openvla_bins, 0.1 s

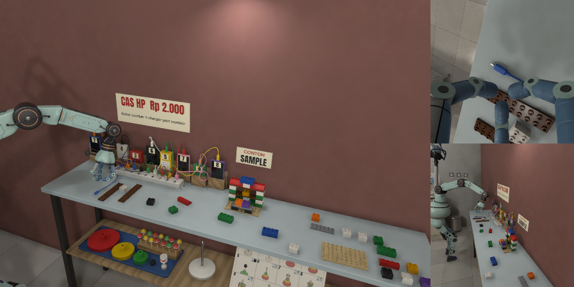R -552 177 1482, -24 97 5, 47 7 88, 16, tips 0 -15 135, 14 8 132, -15 8 132. Base. Camera 829, 4 -92 -39

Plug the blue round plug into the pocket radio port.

126 127 128 128 121 125 36 128 128 128 128 128 128 128 128 128 128 128 128
